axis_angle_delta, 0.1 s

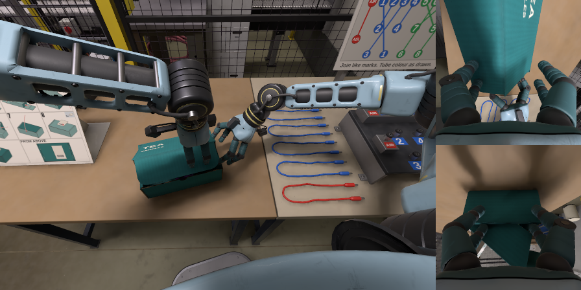R 439 -125 80, 1 61 -80, -100 1 0, 73, tips 19 -45 131, 19 45 131, -19 46 131, -19 -46 131. L 414 -42 178, 30 0 -95, 95 -1 30, 95, tips 19 55 131, 19 -55 131, -19 -56 131, -19 56 131. Base. Camera 119 -21 566, 56 -16 -81, -28 -96 0

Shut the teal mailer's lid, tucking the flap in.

right position: -0.1 0.0 -1.3; rotation: -0.97 -0.16 0.17 1.5; gripper: 7.3; thumb: 0.0 0.0 0.0; index: 0.0 0.0 0.0; middle: 0.0 -0.5 0.1; ring: 0.0 0.6 0.1
left position: 1.0 0.0 -4.5; rotation: 0.00 1.00 -0.01 3.8; gripper: 9.4; thumb: 0.0 -0.1 0.0; index: 0.0 0.1 0.0; middle: 0.0 0.1 0.0; ring: 0.0 0.0 0.0
base: 0.0 0.0 0.0
